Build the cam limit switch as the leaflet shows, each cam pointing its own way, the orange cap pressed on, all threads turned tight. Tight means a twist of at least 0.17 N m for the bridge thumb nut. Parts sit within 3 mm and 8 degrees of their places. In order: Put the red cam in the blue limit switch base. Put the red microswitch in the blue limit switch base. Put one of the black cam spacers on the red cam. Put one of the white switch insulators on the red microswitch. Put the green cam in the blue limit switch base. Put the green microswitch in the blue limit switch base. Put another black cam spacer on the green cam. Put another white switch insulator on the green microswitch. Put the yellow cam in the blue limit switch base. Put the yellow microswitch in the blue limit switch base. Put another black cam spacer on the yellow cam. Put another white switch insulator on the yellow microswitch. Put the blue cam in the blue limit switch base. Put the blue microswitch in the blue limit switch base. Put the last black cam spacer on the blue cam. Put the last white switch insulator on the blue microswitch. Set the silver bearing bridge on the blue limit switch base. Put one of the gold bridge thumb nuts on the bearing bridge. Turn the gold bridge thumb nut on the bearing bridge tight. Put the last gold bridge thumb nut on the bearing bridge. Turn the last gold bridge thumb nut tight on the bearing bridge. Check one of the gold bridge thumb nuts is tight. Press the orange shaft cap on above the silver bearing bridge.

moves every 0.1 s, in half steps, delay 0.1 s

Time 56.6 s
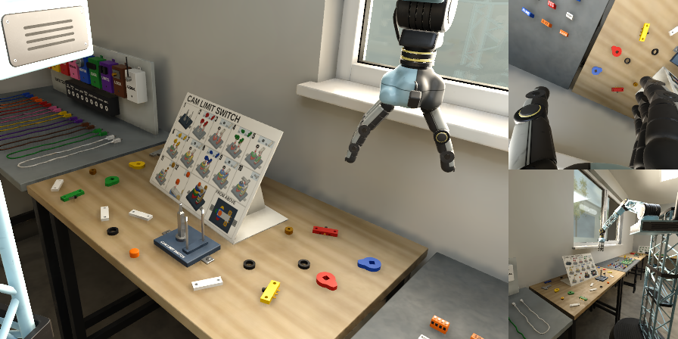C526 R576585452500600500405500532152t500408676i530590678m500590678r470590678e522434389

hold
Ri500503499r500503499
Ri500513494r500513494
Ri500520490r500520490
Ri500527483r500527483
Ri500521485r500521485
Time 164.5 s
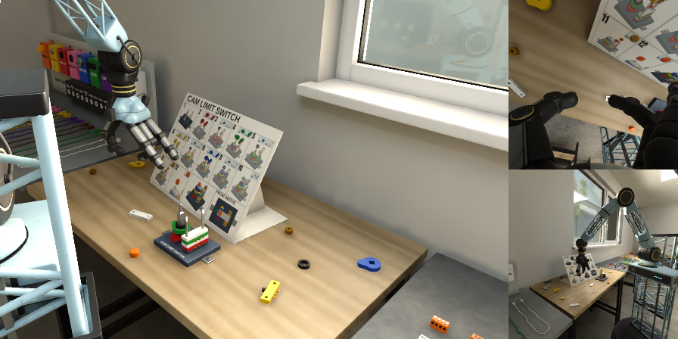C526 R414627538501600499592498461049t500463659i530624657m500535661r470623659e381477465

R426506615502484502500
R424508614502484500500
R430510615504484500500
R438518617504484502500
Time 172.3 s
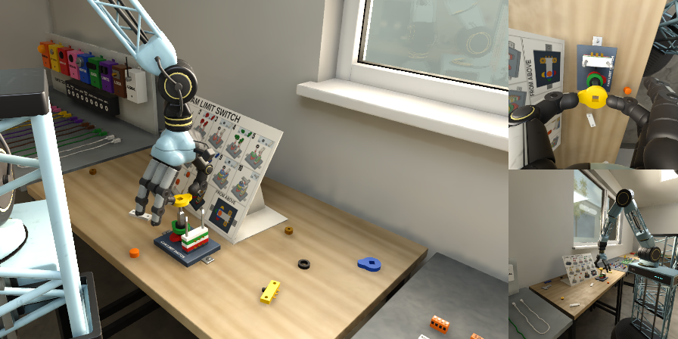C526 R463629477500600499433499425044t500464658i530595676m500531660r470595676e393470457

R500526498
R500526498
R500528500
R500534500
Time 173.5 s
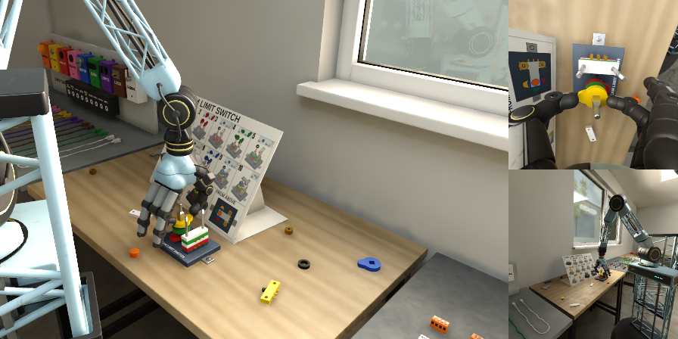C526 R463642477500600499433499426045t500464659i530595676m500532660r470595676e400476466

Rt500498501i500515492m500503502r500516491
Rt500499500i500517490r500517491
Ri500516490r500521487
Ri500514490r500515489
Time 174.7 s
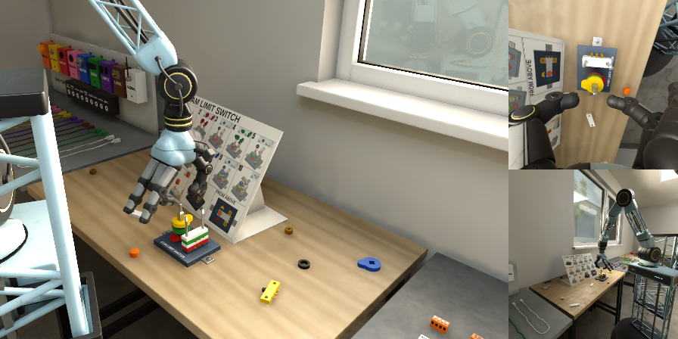C526 R464623476500600500436500423038t500468658i530625656m500530660r470622659e393466451

R548436450498448500500m500495500
R559468441498438500500t500504500m500495500
R561498441500436500500t500502500
R557514445500438500500t500502500
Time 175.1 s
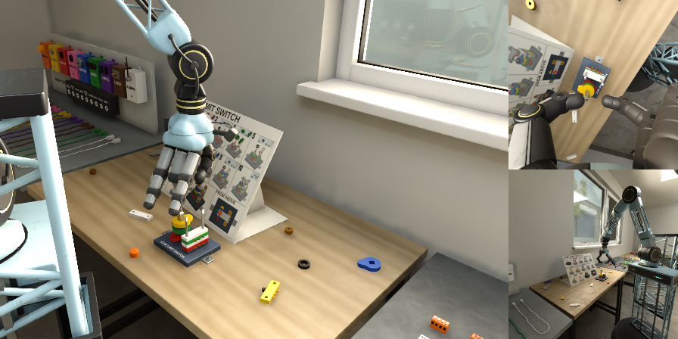C526 R475615466500600500472500404025t500474658i530625657m500522660r470623659e401460439

R551522448500446500500t500499499m500498499e556504501
R544530452500450498500t500501499i500498502m500495498r500500499
R542534456500452498500t500501500i500499500m500499500r500502498
R542534454500452500500t500501500m500499500
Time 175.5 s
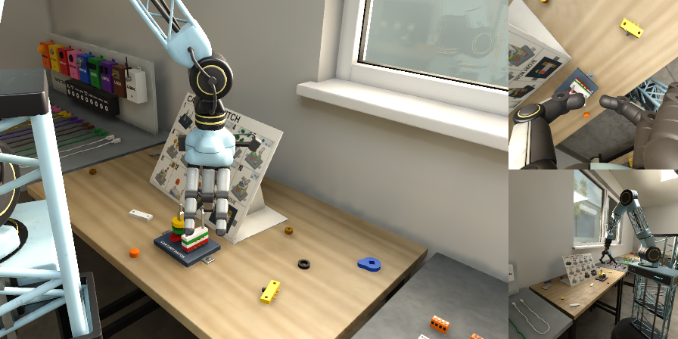C526 R484621456501600500508500400021t500475658i530623658m500519659r470620661e413461439

R540536456500454500500t500502500i500502498m500502501
R542538458500456500500r500505496
R542536458500456498500
R542536458500454498500r500502498
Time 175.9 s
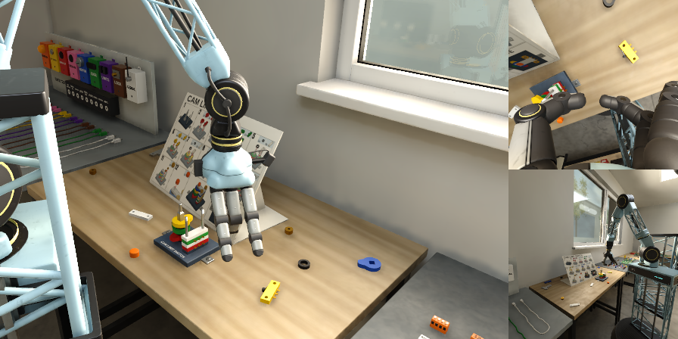C526 R493628447500600500539500408021t500476658i530622659m500521660r470624658e427464440

R540538458500454500500
R542540458500454500500
R542542454500452500500e571522489
R544542452500450498500i500503497e568528497
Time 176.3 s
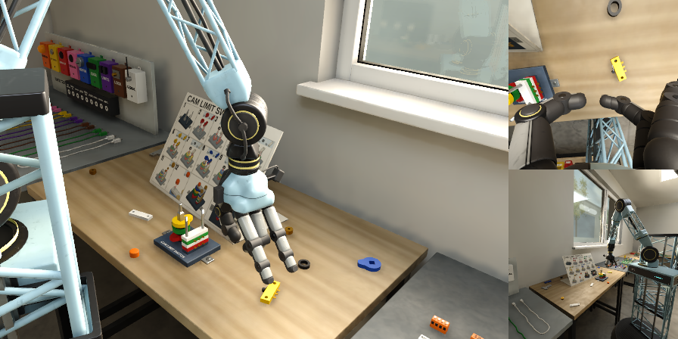C526 R501637439500600500567500426021t500476658i530622659m500521660r470624657e441468438

R546542452500448500500e568532499
R546540454500452500500e569530489
R540538458500456500500e563524477
R530528467500468498500e547516474
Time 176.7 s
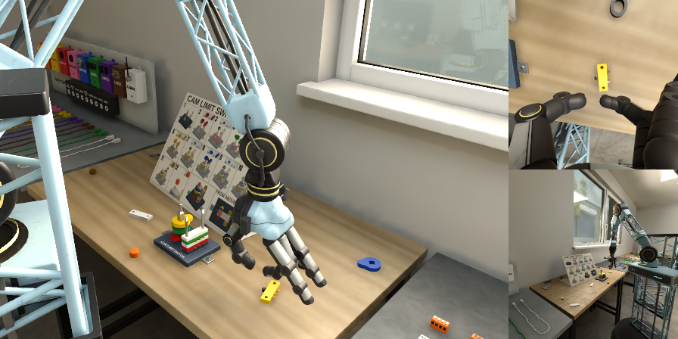C526 R511645430499600500588500452021t500476658i530622659m500521660r470624657e455474436

R517516481502480498500i500504496e529510481
R506506492500490498500e512502491
Re504500496
R500500500500500500500
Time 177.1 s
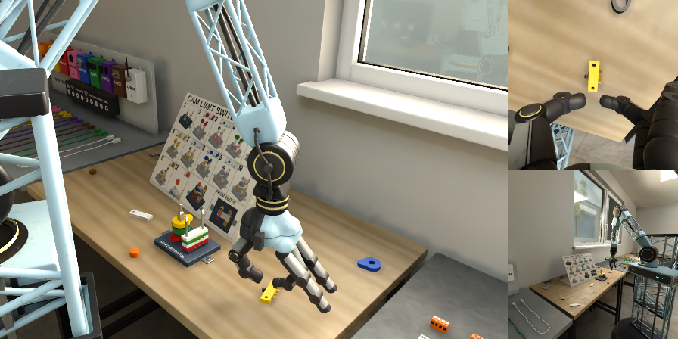C526 R513647428500600500592500461021t500476658i530622659m500521660r470624657e459475434

hold
hold
hold
R500512500
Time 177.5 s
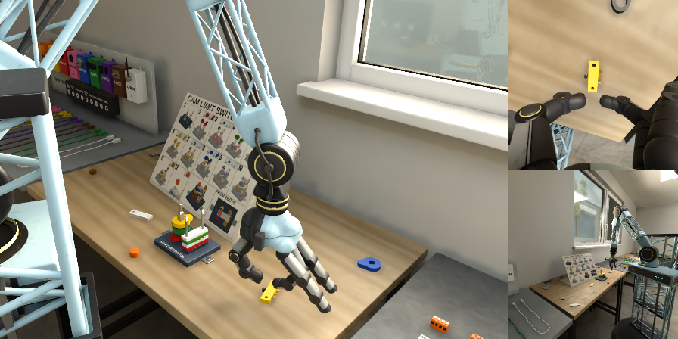C526 R513647427500600500592500461021t500476658i530622659m500521660r470624657e459475433

R500526500
R500538500
R500540500
R500534498
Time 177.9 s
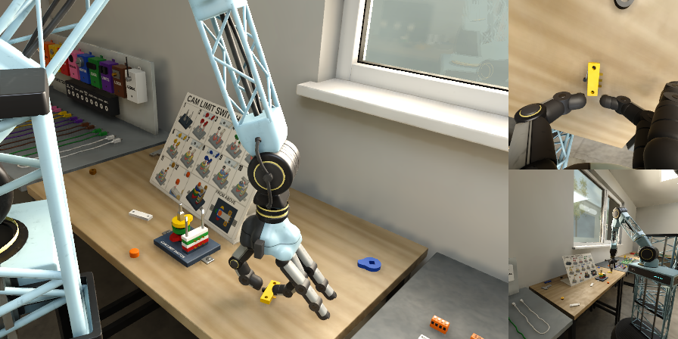C526 R513654427500600500592500461021t500476658i530622659m500521660r470624657e465479434

R500522500t500502500i500503498m500498500
R500512500t500505500m500495500
hold
R500502500t500504500m500495500
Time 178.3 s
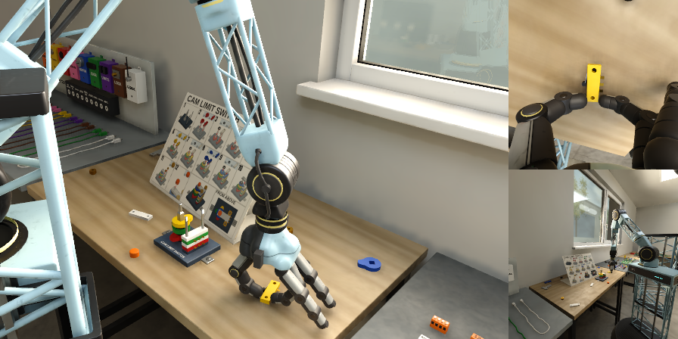C526 R513657427500600500592500461014t500480658i530624657m500517660r470624657e468481434

Rt500499500m500499500
Rt500500499i500498502m500497498r500498502
Rt500501498i500493506m500495497r500493506
Rt500502499i500493506
Rt500503499i500492506r500493506
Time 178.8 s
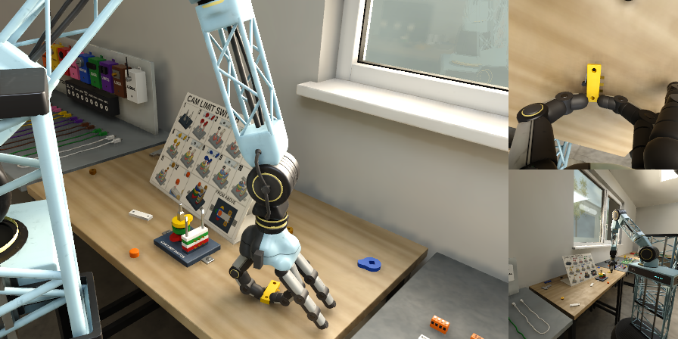C526 R513657427500600500592500461013t500480657i530621660m500516659r470620661e468481433

Ri500492506m500495499r500492506
Ri500492506m500495498r500492506
Ri500492505
Rt500504499i500492505m500495498r500494504
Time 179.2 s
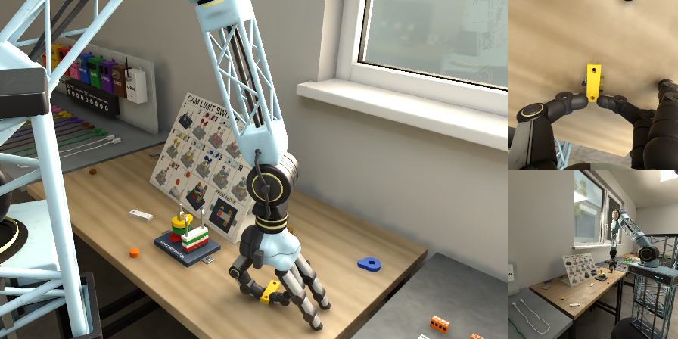C526 R513657427500600500592500461013t500480658i530612667m500516660r470613667e468481434

Ri500492505
R498496500t500504498i500492505r500494504
R498484500i500492505r500494504
R494468506500502502500i500492505
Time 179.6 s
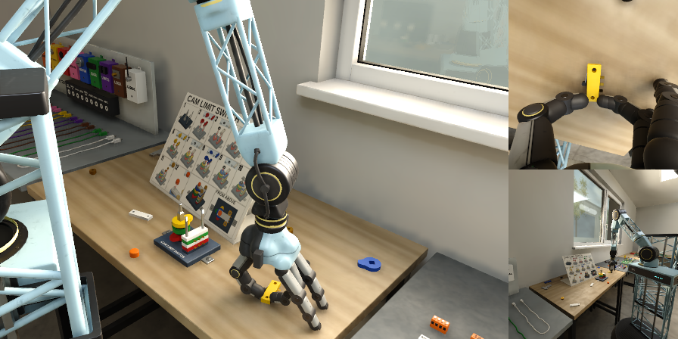C526 R513656427501600500592499461012t500480658i530606671m500516660r470608670e466480434

R485452513500504502500
R465444528500508502500
R440442545500514500500e418454506
R423442560500518500500e410448492
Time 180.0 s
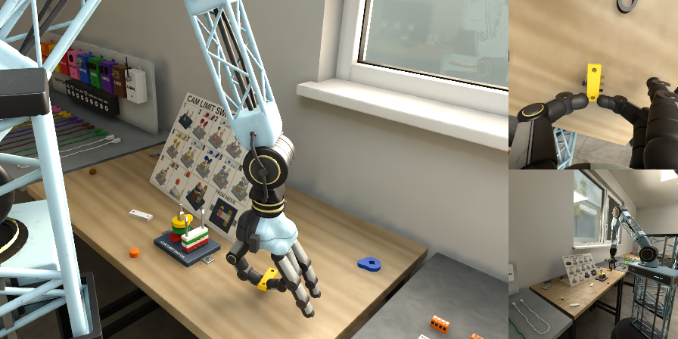C526 R508647431500600500590500457012t500480658i530600675m500516660r470605672e454473435

R415440568500518500500e411446478
R415442568500518502500e413450472
R416442570500518502500e415456468
R415446570500518502500e422462462
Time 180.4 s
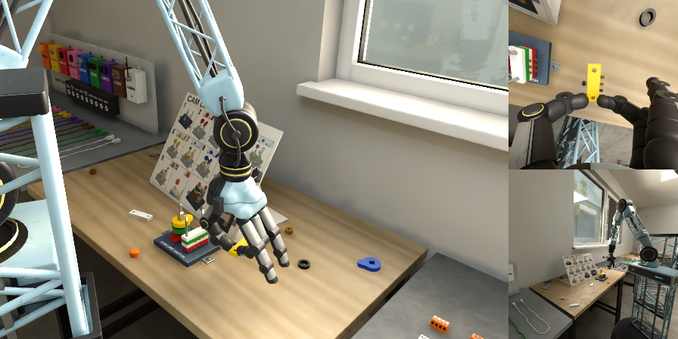C526 R491635444501600500584500446012t500480658i530599675m500516660r470605672e436463430

R413448570500520502500e430464459
R417460566500518502500e443474469
R427474561500518502500e455484488
R442492547500514502500e472494505
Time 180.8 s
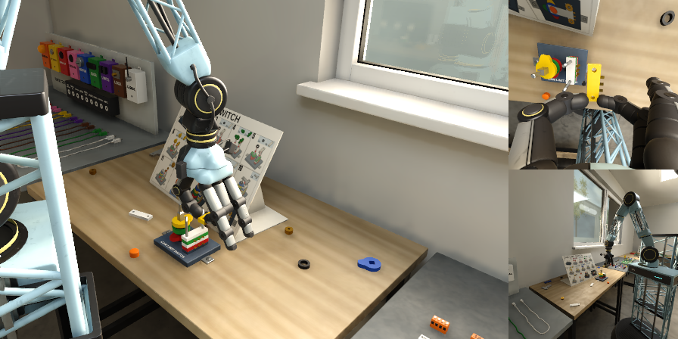C526 R474626457501600500577499436012t500480658i530599675m500516660r470605672e423457424

R462506530
R481512515502504500500
hold
hold
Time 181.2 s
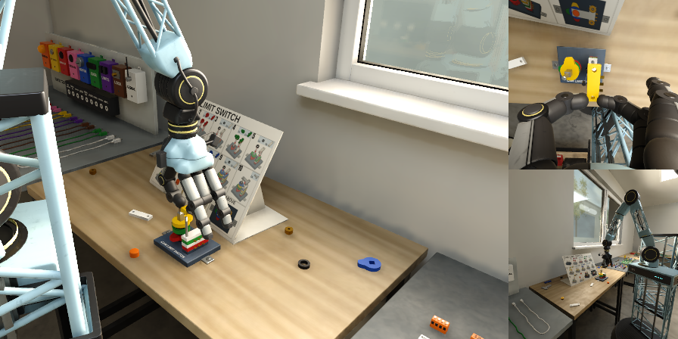C526 R467627463501600500573499431012t500480658i530599675m500516660r470604672e421457426

hold
hold
hold
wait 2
R500506500
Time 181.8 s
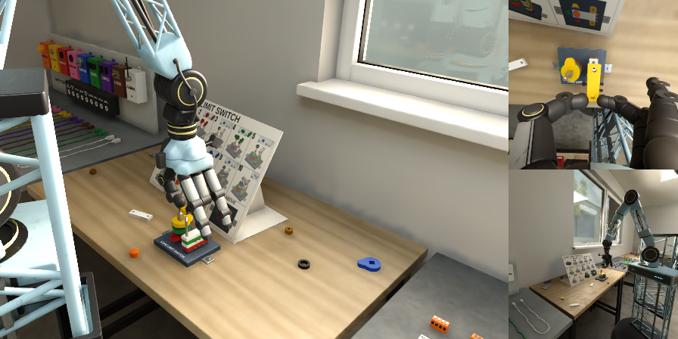C526 R467627463500600500573500431012t500480658i530599675m500516660r470604672e421457426

R498512500498498498500
R498514500498498496500
R500514502
R500514500
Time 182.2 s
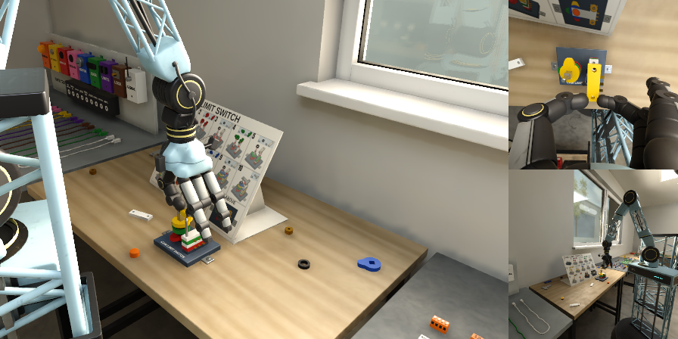C526 R467629463502600500573498432012t500480658i530599675m500516660r470604672e422458429

R500516500
R500516500
R500514500
hold
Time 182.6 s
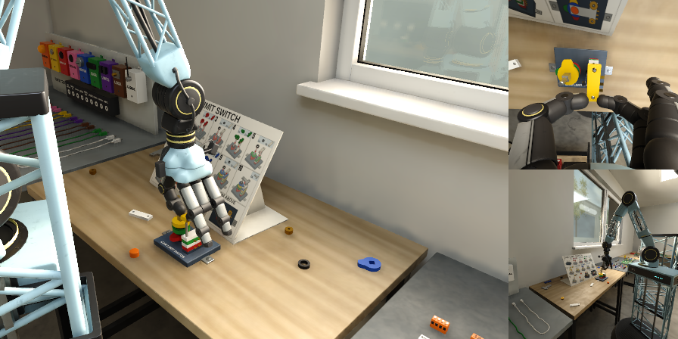C526 R467632463502600500573498432012t500480658i530599675m500516660r470604672e423459431

R500504500
hold
hold
hold
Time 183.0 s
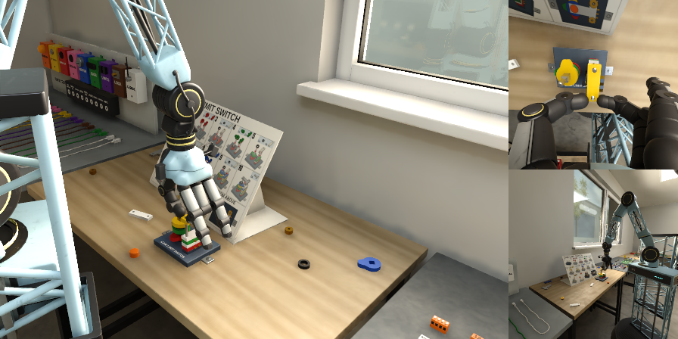C526 R467633463502600500573498432012t500480658i530599675m500516660r470604672e424460432

hold
R500512500500502500500
R500526500
R500538502
R500542500
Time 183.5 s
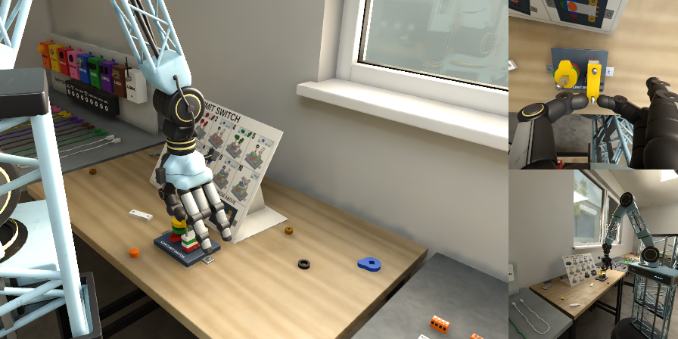C526 R467636463502600500573498431012t500480658i530599675m500516660r470604672e426461434

R500534500
R500524500t500503498m500496498
Rt500501499m500498499
Rt500499500m500501500
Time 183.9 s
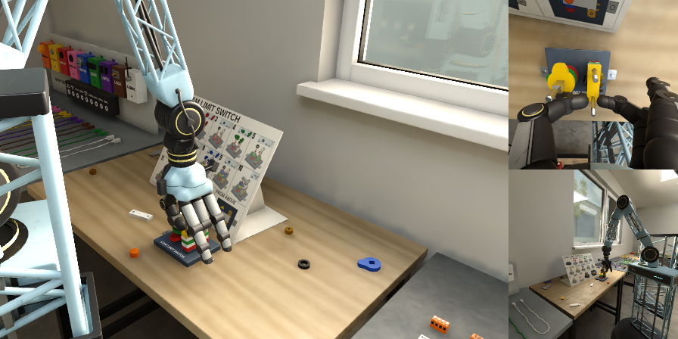C526 R467642463502600500573498431013t500480658i530599675m500516660r470604672e431465439

R500498500
Rt500498500m500502500
Rt500497500i500506497m500503500r500505497
Rt500497500i500514491m500504500r500511493
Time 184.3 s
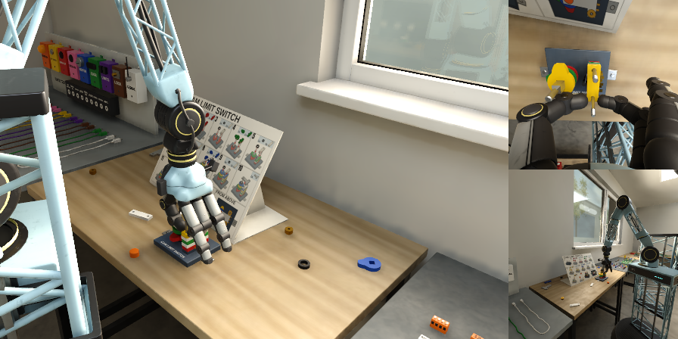C526 R467642463502600500573498431016t500478658i530601674m500518660r470606672e431465439

Ri500517488r500514490
Ri500515489
Ri500512491r500506495
R498492500i500508494r500505496
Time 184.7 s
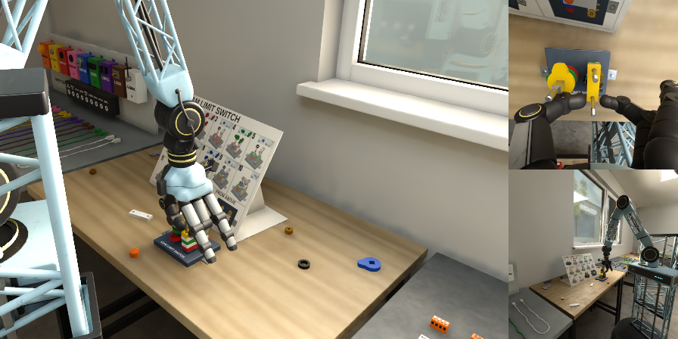C526 R467642463502600500573498431021t500477658i530620661m500521660r470617663e431465439

R498478500r500505496
R500458500r500508493
R500438500i500502498r500505496
R508424498t500497500m500504500r500503497
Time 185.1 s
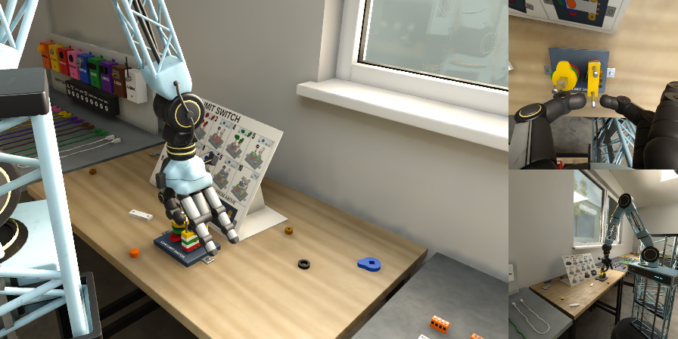C526 R467635463502600500573498431021t500476658i530623659m500521660r470623658e425461433

R522420497t500496500
R556442495500502500500i500503497
R596482493500504502500m500502500
R625520488500504502500e581532532
